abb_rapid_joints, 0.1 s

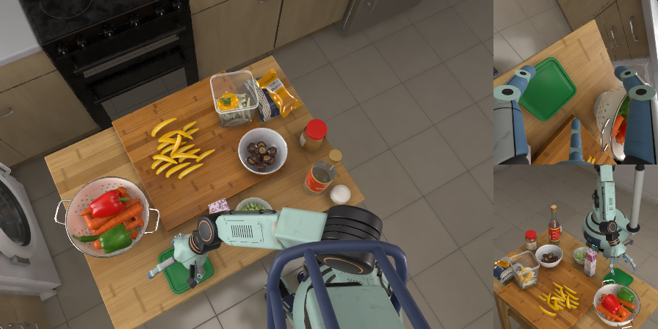R joints -42 12 123 53 26 -35, 280 399 129, 0 56 -83, 87 41 28, 131, tips 0 -75 148, 63 36 149, -62 36 149. Torso joints 286. Camera 112 319 1294, 27 -20 -94, -48 -88 4
MoveAbsJ [-42.0,12.1,122.9,53.1,25.8,-34.8], vmax, fine, tool0;
g_MoveTo 130.9;
Set_thumb [0.0,-75.1,147.9];
Set_index [63.3,36.5,148.6];
Set_middle [-62.4,36.3,148.7];
Set_torso [286.4];

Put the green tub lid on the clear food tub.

MoveAbsJ [-41.9,12.1,122.9,53.2,25.9,-35.0], vmax, fine, tool0;
g_MoveTo 139.7;
Set_thumb [0.0,-77.5,146.3];
Set_index [67.2,38.9,146.3];
Set_middle [-67.8,39.2,146.2];
